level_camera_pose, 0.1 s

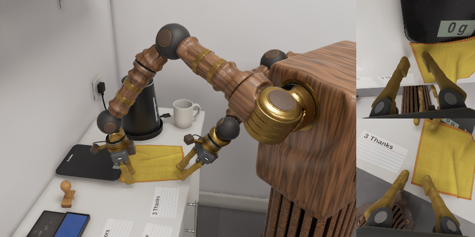R 12 739 888, -66 75 -6, -8 0 100, 32. L -157 742 870, 21 98 2, -9 0 100, 30. Camera 1503, 0 52 85, 100 0 0
R503685472434575494492500600032 L461685467521598502491500600030

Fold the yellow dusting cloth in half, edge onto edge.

R503686472 L460687467
